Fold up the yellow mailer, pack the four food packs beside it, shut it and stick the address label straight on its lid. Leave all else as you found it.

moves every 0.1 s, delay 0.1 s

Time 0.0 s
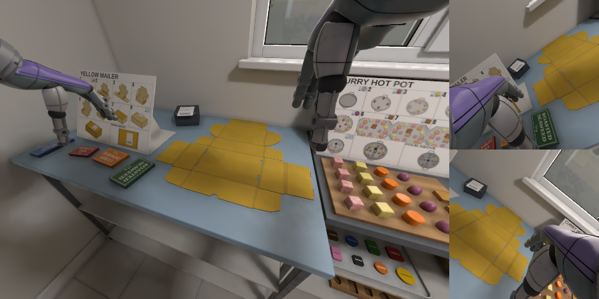C537 R527520296500600500523500597096t515488623i521606624m504606625r487607622e593494258 L424540326500600500476500403096t515512623i521394624m504394625r487393622e377535257

hold
R500498500 L500498500
R500492499e498500505 L500492499e500492499
R500484499e497497508 L500484499e499483498
R500478500e496491506 L500478500e499475496
R500476499e495487504 L500476500e498470495
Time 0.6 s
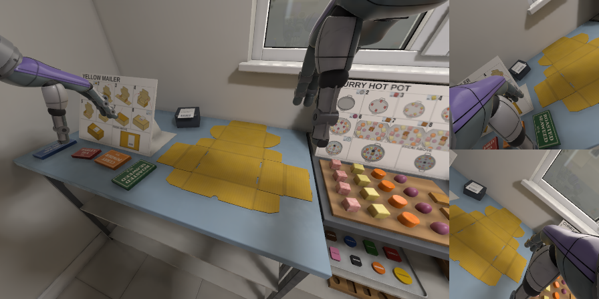C537 R528519297500600500524500597096t515488623i521606624m504606625r487607622e592497261 L424539327500600500476500403096t515512623i521394624m504394625r487393622e377535257

R500476499e496485502 L500475500501500500500e498470494
R500479500501500500500e497485501 L500478500e499474495
R500481501e498485501 L500481500e499476496
R500479500e498483500 L500479500e499473495
R500478500e497481500 L500478500e499471495
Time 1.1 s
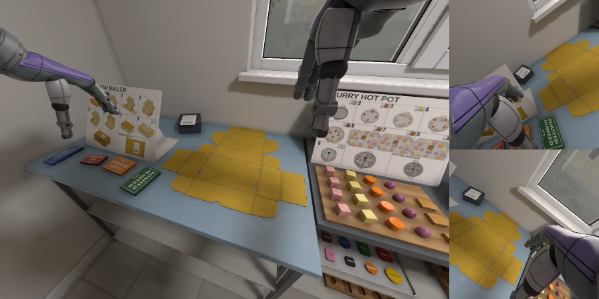C537 R528518299500600501523499597096t515488623i521606624m504606625r487607622e591499264 L424537329500600501476501403096t515512623i521394624m504394625r487393622e377529257

R500477500e497481500 L500477500e499469495
R500479500e497482500 L500478500e499471495
R500480501e498482500 L500479501e499471495
R500483501e499483500 L500484501e499475496
R500490501499500500500e499490501 L500490501499500500500e499483497
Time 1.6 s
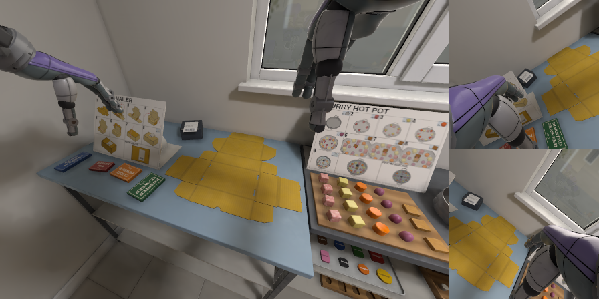C537 R529518302500600501524499597096t515488623i521606624m504606625r487607622e591503267 L425538332500600501476501403096t515512623i521394624m504394625r487393622e377526257

Re499497502 L500496500e501491499
hold
L500499500
hold
hold
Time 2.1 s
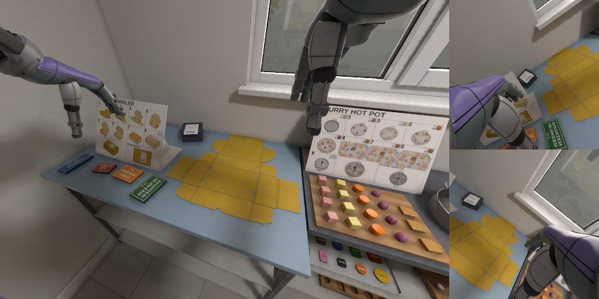C537 R529520303500600500523500597096t515488623i521606624m504606625r487607622e591504268 L425540333500600500476500403096t515512623i521394624m504394625r487393622e377525257

hold
B504504498
R500500500 B509511495
B515519492
B521525490
B525529488
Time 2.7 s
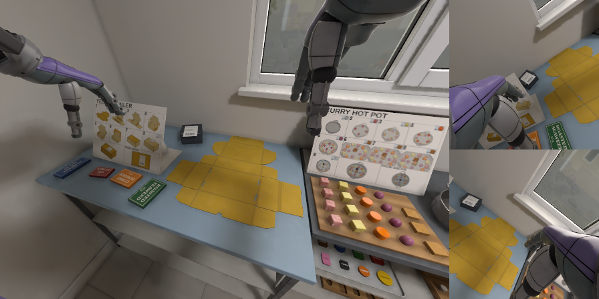C537 R529520303500600500523500597096t515488623i521606624m504606625r487607622e591504267 L425539333500600500476500403096t515512623i521394624m504394625r487393622e378525255

B527532487
B528533486
B527532486
B526530487
B522525489
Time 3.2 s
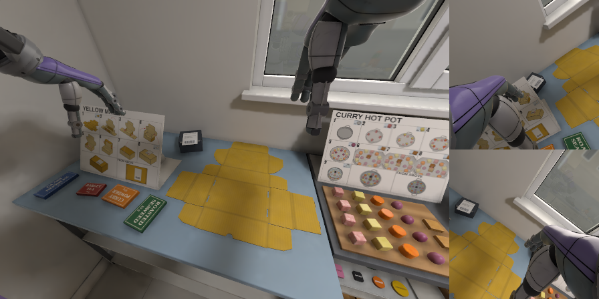C537 R529520303500600500523500597096t515488623i521606624m504606625r487607622e592504266 L425540333500600500476500403096t515512623i521394624m504394625r487393622e378524254

B517519492
B510512495
B504506498
hold
hold
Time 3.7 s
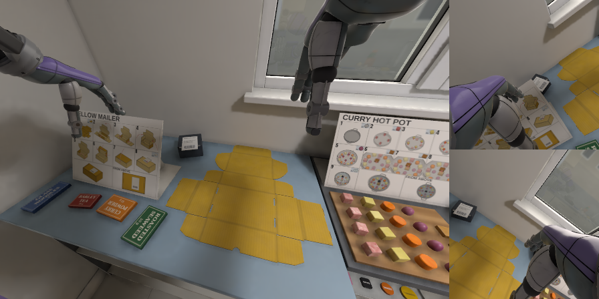C537 R529520303500600500523500597096t515488623i521606624m504606625r487607622e591504267 L425540333500600500476500403096t515512623i521394624m504394625r487393622e377524257

hold
hold
hold
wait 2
Lt502499500i500499499
Lt527482502i501494497m500494499r500498500
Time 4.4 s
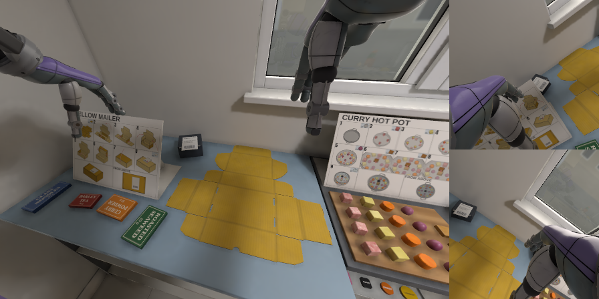C537 R529520303500600500523500597096t515488623i521606624m504606625r487607622e591504268 L425539333500600500476500403096t515512623i521394624m504394625r487393622e377525257

Lt554452492i503477488m500480496r499489496
Lt557424473i504470481m500466488r497476488
Lt525411455i504473480m500466484r496472483
Lt489428459m500478486
Lm500490491r498488490
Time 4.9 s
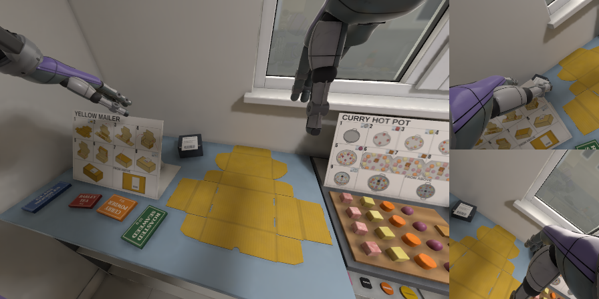C537 R529520303500600500523500597096t515488623i521606624m504606625r487607622e591504268 L425539333500600500476500403050t580424590i525362604m504356612r484366608e377524257

Lt482484492m501494494r499492492
Lt491495498i500499498m501495494r499494494
Rt502501500i500502499
Rt527518502i501506497m500506499r500502499 Li501498497m500499498
Rt554548492i503523487m500519496r499511496 Li501497497
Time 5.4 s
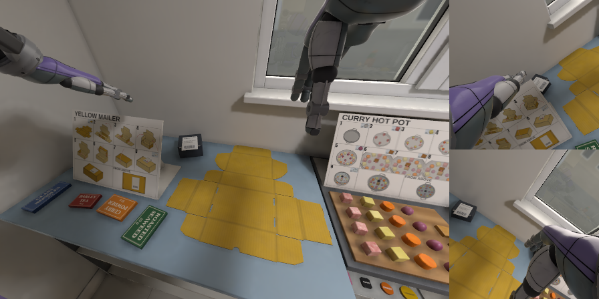C537 R529520303500600500523500597096t517489623i521605624m504606625r487607622e591504268 L425539333500600500476500403029t555397575i526359599m505347602r482355598e377525257

Rt557576473i505533478m500534487r497525488
Rt525589455i505533475m500534484r496528483
Rt489572459i503522480m501526482 Li500500499
Ri501509491r498510492 Li500501500
Rt483516491i501504495m500506493r499507494
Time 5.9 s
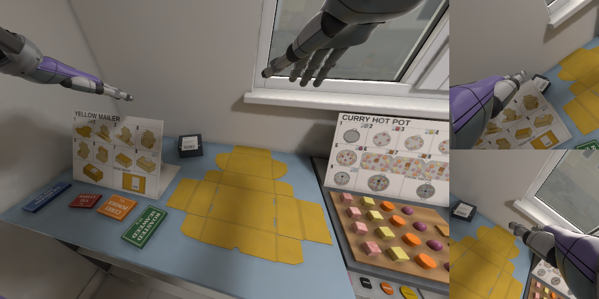C537 R529520303500600500523500597037t569594579i526643598m504649606r484637605e591504268 L425539333500600500476500403030t555397575i527356597m505347602r482355598e377525257

Rt491505498r499506495
Ri500502497r499505495
L498501502500500499500
Rt500501499r500501499 L496502507501501498500
Ri500501498 L492503513503502496500
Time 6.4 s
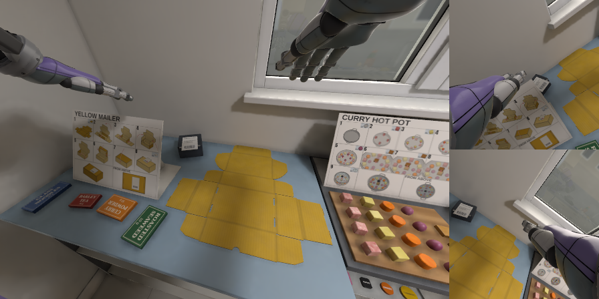C537 R529520303500600500523500597030t555603575i526643598m504653602r482645598e590504268 L425540333501600500476501403030t555397575i527357597m505347602r482355598e377525257

L490506518504502494500e501527508
Ri500501498 L489510523504503492500e505534514
Rt501500500 L492515528505505492500e508538516
L496520534505506492500e514541523
L503523537505507492500e519540526
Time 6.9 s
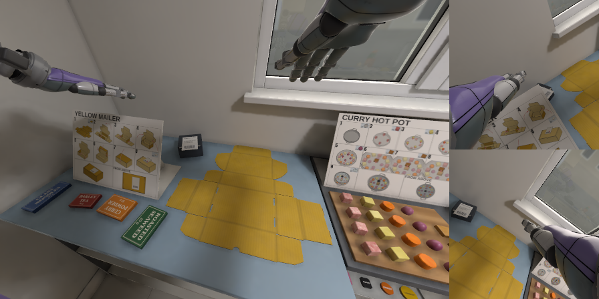C537 R529520303500600500523500597028t557604574i526641600m504653602r482645598e591504268 L421545346514599508470512405030t555397575i527357597m505347602r482355598e379540262

L513527541506509493500e526540531
Rt498500501 L524528543506511494500e533536535
L536528544506513496500e539531537
L548525542507514498500e543524538
Rt499501500 L558521539507515500500e547517537
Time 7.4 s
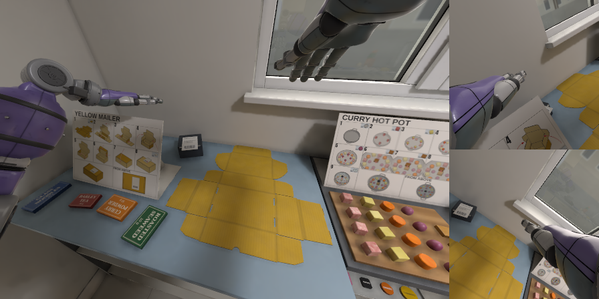C537 R529520303500600500523500597028t556604575i526641600m504653602r482645598e591503268 L433559368528595512454524415030t555397575i527357597m505347602r482355598e394559280

L562514533507515502500e548509534
L564509527508515503500e547504530
Rt501500500 L563505522508514503500e544501525
L555501516507512503500e537497520
Rt499500500 L547499511506510504500e531495515
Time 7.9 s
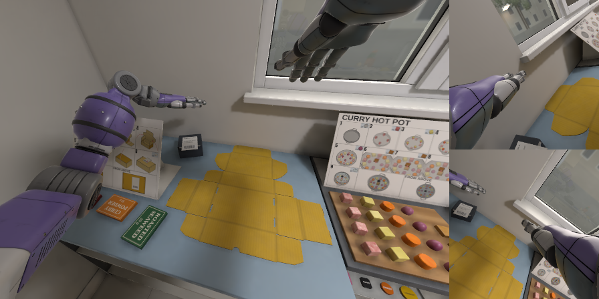C537 R529520303500600500523500597028t556604574i526641600m504653602r482645598e590504268 L466565384528595516432532434030t555397575i527357597m505347602r482355598e420563298

Rt501500500 L535498506505508503500
Rt499500500 L521499503503505502500
L508500501
L502500501
hold
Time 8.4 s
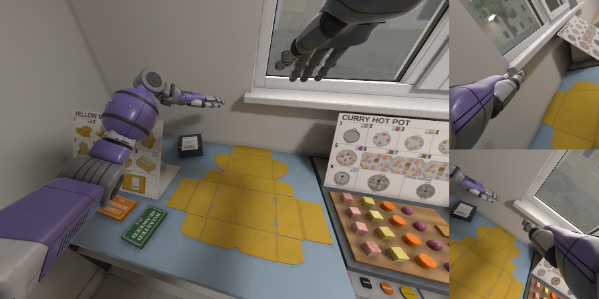C537 R529520303500600500523500597028t555604574i526641600m504653602r482645598e591504268 L479565387526595519424532444030t555397575i527357597m505347602r482355598e430561303

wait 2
R500501500
R498503499498499502500
R495506498496498504500
R492510496493497506500
R489514493490496509500e504509501
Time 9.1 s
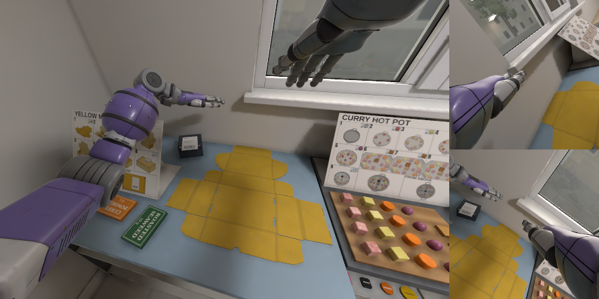C537 R527522302496600496521505598028t555604574i526641600m504653602r482645598e591505268 L479564387526595519424532443030t555397575i527357597m505347602r482355598e430561303

R486516491488495513500e507513500
R484517488485495515500e506517502
R481517484482495518500e507521502
R478515481480496521500e507524502
R477510478477496524500e507526501
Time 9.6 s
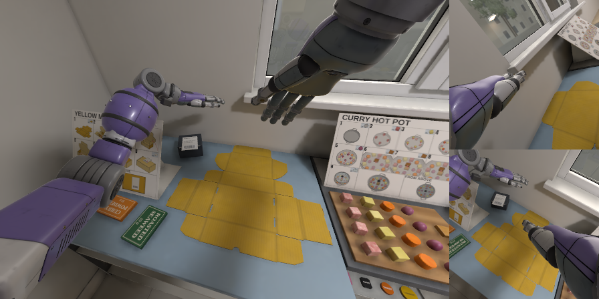C537 R518530294471590468507536593028t555604574i526641600m504653602r482645598e594513269 L479564387526595519424532443030t555397575i527357597m505347602r482355598e430561303

R476504475474497527500r500500499e509529499
R477497475470498529500e509532498
R479487477467500531500r500500499e508535497 L500499500
R483477481464502533500e509537494
R489469488462504534500e509537491
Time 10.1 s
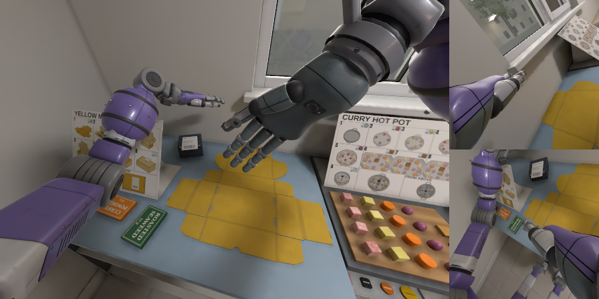C537 R504526280438536431474574562028t555604574i526641600m504653602r482645597e598529269 L479564387526595519424532443030t555397575i527357597m505347602r482355598e430561303

R497463499459506535500r500500501e509537488
R507458512454508535500e509538485
R518459527452509534500e507539483
R529465542450510534500e506539480
R540476556447511533500e506538477
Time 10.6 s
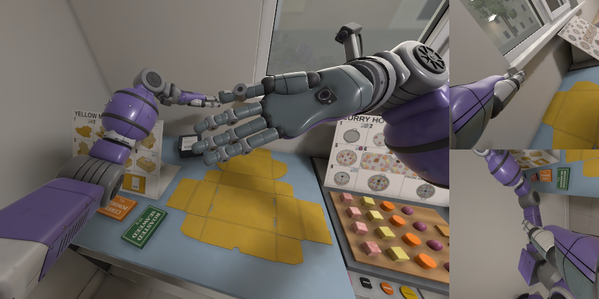C537 R507502287437439452429570506028t555604574i526641600m504653602r482645598e602548262 L479564387526595519424532443030t555397575i527357597m505347602r482355598e430561303

R549492567444511532500e506536474
R557512574442510531500e505534472
R561535576441510530500e504532469
R563559573441509529500e503529467
R562581564440507529500e502526466
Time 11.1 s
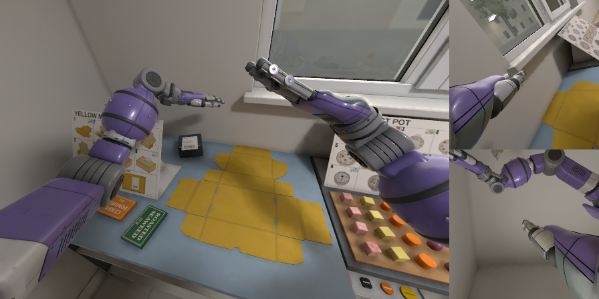C537 R538506328484415550402506479028t555604574i526641600m504653602r482645598e605566248 L479564387526595519424532443030t555397575i527357597m505347602r482355598e430561303

R555597549442505528500e502523466
R550613534441505529500e501521464
R539617514443503528500
R529623496443501528500
R517614482445500528500e496516470
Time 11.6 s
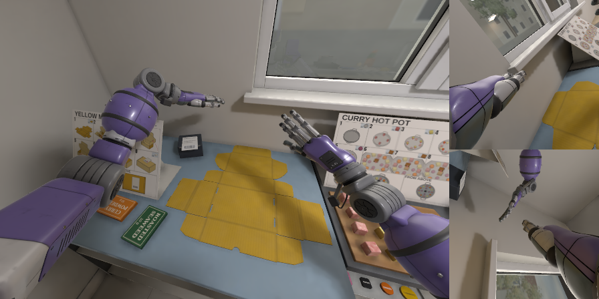C537 R565566349514506599415449515028t555604574i526641600m504653602r482645598e606577230 L479564387526595519424532443030t555397575i527357597m505347602r482355598e430561303

R505582479455500524500e491517481
R497554483465500518500e487518491
R497533490473501514500e485517499
R498521493477502511500e484516503
R499514494480503510500e485514505
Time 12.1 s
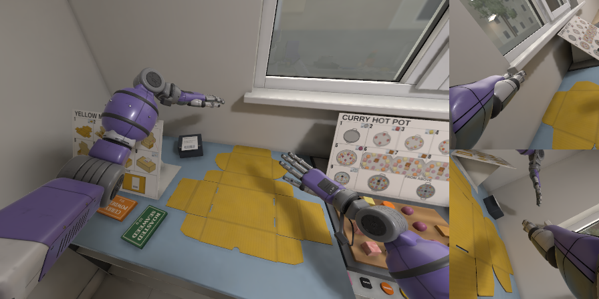C537 R566602339500568573435445552029t555604574i526641600m504653602r482645598e602586222 L479564387526595519424532443030t555397575i527357597m505347602r482355598e430561303

R501513493481504509500e485513505
R502512492483505508500e486511505
R503511492485505507500e488510504
R503510492486505506500e489509504
R503509492488504505500e490507503
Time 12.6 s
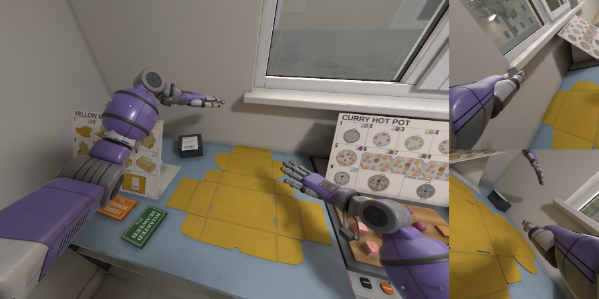C537 R566611334491589545449457575029t555604574i526641600m504653602r482645598e594592224 L479564387526595519424532443030t555397575i527357597m505347602r482355598e430561303

R502507493490504505500e491505502
R502506493491504504500e493505502
R501504495493503503500e495504502
R501502497496501502500e497502501
R501500499498500501500
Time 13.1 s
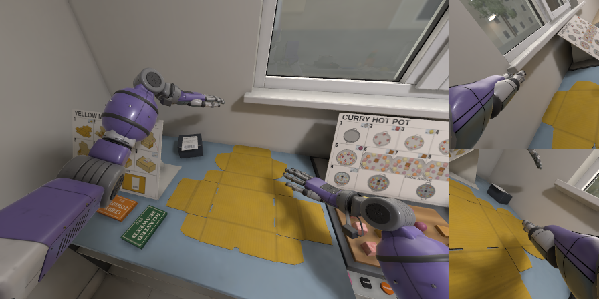C537 R567614330486594530457467584029t555604574i526642600m504653602r482645598e590595225 L479564387526595519424532443030t555397575i527357597m505347602r482355598e430561303

hold
hold
R500518500 L498519490
R500535500 L495539480
R499538499500501500500 L493548475
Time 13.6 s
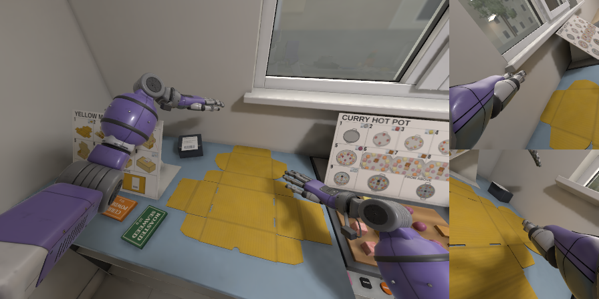C537 R567620330485595529457468584029t555604574i526642600m504653602r482645598e589596225 L479570384526595519424532443030t555397575i527357597m505347602r482355598e429563302

R500527499 L494545476
R500515500 L495546476500501499500
R500506500 L495546476
L494546476500500500500
L494547476
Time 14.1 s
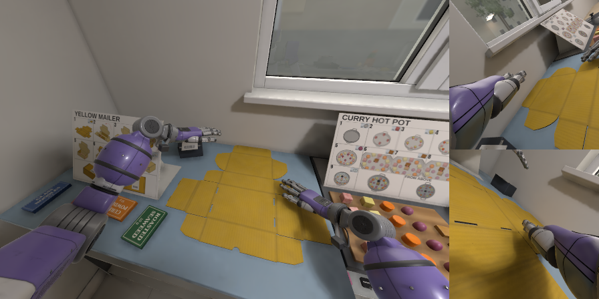C537 R567630330485595529458467585029t555604574i526642599m504653602r482645598e586598223 L476595371527594520424533444030t555397575i527357597m505347602r482355598e420581287

L494547476
L495546476
L495545477
L495545477
L495537481
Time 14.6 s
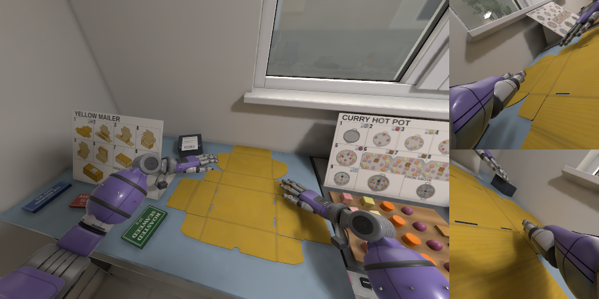C537 R567630330485595529458467585029t555604574i526642599m504653602r482645598e586598223 L473620358526594520424533444030t555397575i527357597m505347602r482355598e415592270

L497527486
L498515492
hold
hold
hold
R500506499 L500506499
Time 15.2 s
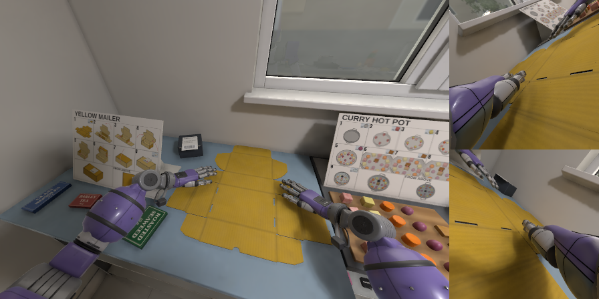C537 R567630330485595529458467585029t555604574i526642599m504653602r482645598e586598223 L471630353526594520424533444030t555397575i527357597m505347602r482355598e415595262

R500512498 L500512499
R500515498 L500515498
R500514498 L500515498
R499515498 L500515498
R499514498i501501499 L500513498
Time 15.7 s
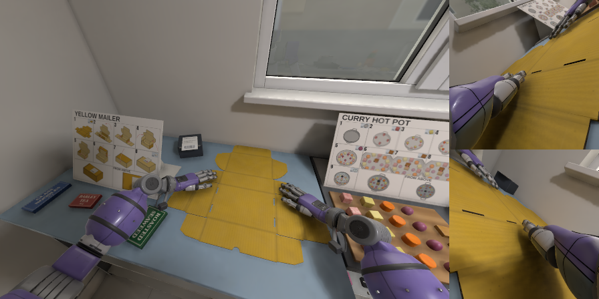C537 R567635329485595529458467585029t555604574i526642599m504653602r482645598e585599222 L471635352526594520424533444030t555397575i527357597m505347602r482355598e416596261

R499511498i501500499m500499502 L500511498i500501502
R500509498i501496503m501499502r500499501 L501509498499501501500i500501502m500502503
R504507497i501496503 L505507498
R509506495i501498501m501497504r500497502 L509506496t499499499i500503504r501504504e506504500
R513506493497500498500i501495504r500497503 L513506493t501500499i501504505m501505506r501504505
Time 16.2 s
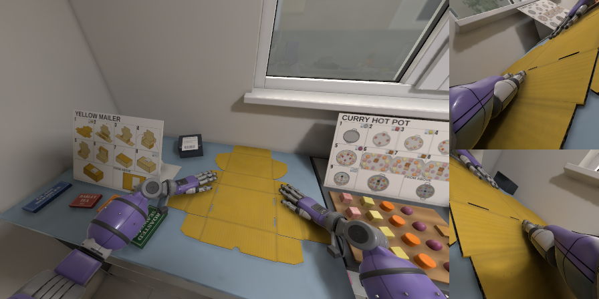C537 R568637329484594532459465584032t555604574i526645595m504656599r482647595e585600221 L472638352529593522425536444033t555396575i526354593m503343598r481353594e417598260

R514506491i501498501m500496504 L514505491t499499500r502505505
R512507489i500495504 L512506489t501500500i501505506m502506507r502504505
R509507486i500498500m499496505 L510506486m502506508r503505506
R505507483i500495503m499495506r500497503 L505506482m502507508r503504505
R502506480i500497501 L501507479i502504505m502506507r503505506
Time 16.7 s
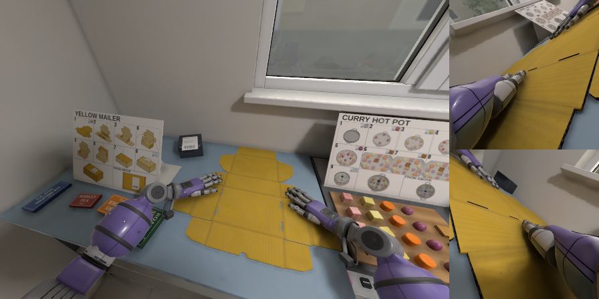C537 R573637324485594532459465584032t555604574i527645595m505656599r483646596e588598216 L478637348529593522425536444031t556396574i526355595m503344599r481354596e419600257

R498506478i500497502m500494507r500497504 L497507478m502505506
R495506476i500498501m500493508r500497504 L495507476i501505506m502506507
R494506475i500498501m500492509 L494507475r502505506
R494506475r501496505e498499479 L494507475i500506506r502506506
R494506476i500498502m501491510r502495506 L494508475r502506506
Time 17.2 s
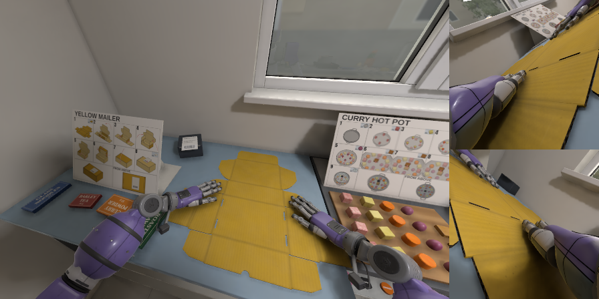C537 R572637313486594532459465584031t555604574i527644593m503656599r481646595e589597205 L476637337529593522425537444031t556396574i527355596m505345600r482354596e414600247

R494506476i500498503m501490510 L493508475i500505505m501506507
R494507476m501490511 L494508475i500505505m501507507r502505506
R494507475i501498504m501490511r502495506 L494508475
R494507474 L493508474e493497480
R494507476i500498504m502489511 L494508476m501509509
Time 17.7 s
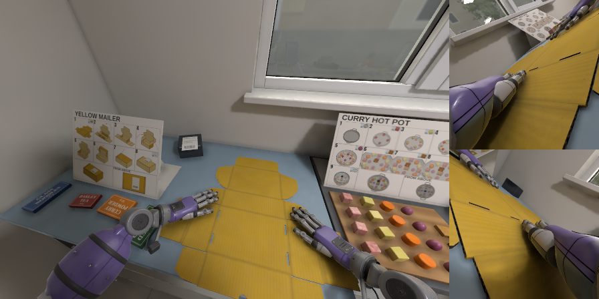C537 R569637301486593533459464584031t555604574i527644594m504655600r482646596e588596193 L474637325529593523425537445030t556396574i527356596m505345600r483355597e409598237

R496507484 L496508484i500506506r501506506
R499506493i500497504m501489511r502494506 L498507492m501509509
R500501497i500497504m501489511r502495505 L499501497i500506507m501509509
R499494497i500497504m501489511 L499494497i500505506m501509509
R499487498i499498504m501490510 L499488498i499504505m501509509
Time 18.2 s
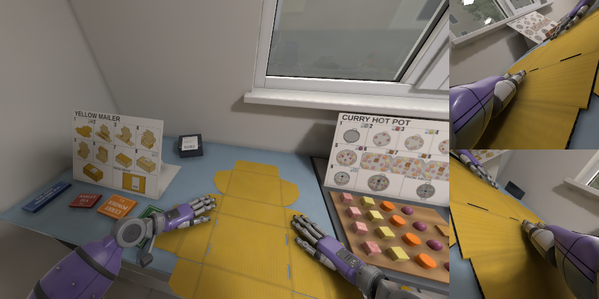C537 R568636295485593533459464584029t555604574i527643597m505653602r482644599e588594187 L472636319529593522425536445029t556396574i527358597m505347602r482356599e407597231

R500480499i500501500 L499481499m500508507r501503503
R501469500i500502498m500494506r499503497 L499469500i500497497m500505504r499497497
R500459500i500502497m499506494r499504496e509493503 L500458500i500496495m499493494r499495495
R500454500i500500499m499509492e510493505 L500453500i500496495m499490491r499495495
R500457500i499500500m499508492r499502498 L500457500
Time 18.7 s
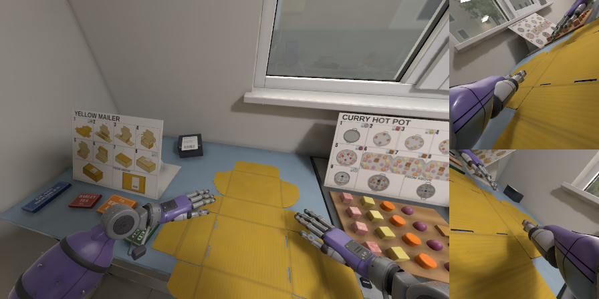C537 R568622294486594530458467585024t555604574i527642599m505644612r483643599e591591187 L472623318527594520424533444024t556396574i527359600m505355610r483358600e403594233

R500474500i500499500m500504495 L500475500
Ri500503496m500502497 L500491500
hold
hold
hold
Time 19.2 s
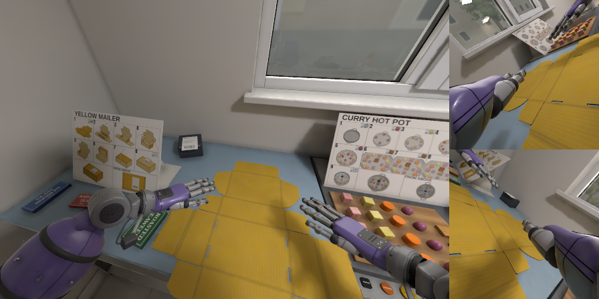C537 R568611294486595529458468585028t555604574i526640601m504653602r482645597e595589189 L472611318526594520424533444029t556396574i527357597m504347602r483355598e400592237

Lt510508504i498504505m500507507r500501501
R500500500 Lt522532520i494515515m499545523r500520514
Lt514562538i491524520m500591509r504571519
Lt481585545i491531520m502595470r507598486
Lt442586531m503561450r507578452
Lt446558513i498514507
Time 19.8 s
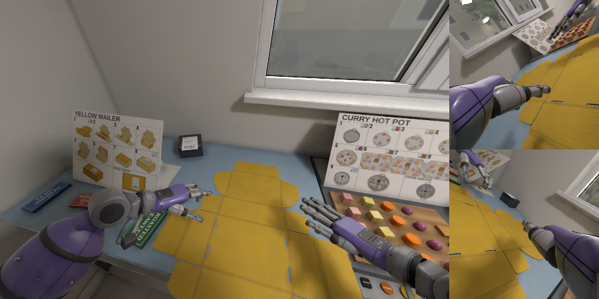C537 R568611294486595529458467585028t555604574i526641601m504653602r482645597e595589189 L472611318527594520424533444029t572453611i518380617m504437613r486426616e400592237

Lt465528500r501505476
Lt488511497m500501496r500500494
Ri500499500 Lt495505498
R499500499i500503496 L500500501t498498500i500506502r500500499
R490504490499495499500 L506501513501502498500t499491501i500511502e507505511
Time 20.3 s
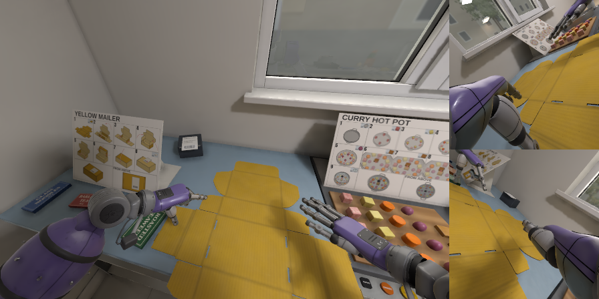C537 R568611294486595529458467585028t555604574i526640601m504653602r482645597e595589189 L472611318527594520424533444071t516511623i516394624m506457575r490460567e400592237

R477509476498488498500 L513504529503505495500t499486501i499512501e513508526
R469512468498484498500 L518505539504507493500t500487498i500512497e517508534
R467512466498484498500i501503496 L518505542504507492500t500489492i500510491e520507536
R467512467498484498500 L518505542504507492500t500488484i500512484
R467513466497483498500i500499500 L519505541505506492500t500490485i500509485
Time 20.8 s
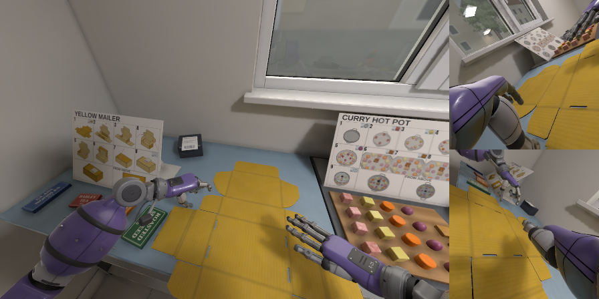C537 R556615282484596524441471575028t555604574i526641601m504653602r482645597e595585182 L479612333537590521423543453044t515494622i515413622m506457574r490460566e407595250

R468513467497483498500i500503496 L518505540505506493500t500494498i500504498r500500499
R467512466497483498500e499496493 L517505539504506493500t500501500i500499499
R468512467498484498500e497499494 L514503531503505495500t500499499i501502498
R467513466497484497500e497501496 L511502523503504496500t500492496i501509495m500500497r500500498
R468512468497484498500i500499500e497503499 L506502513t501486495i502513495r500500497
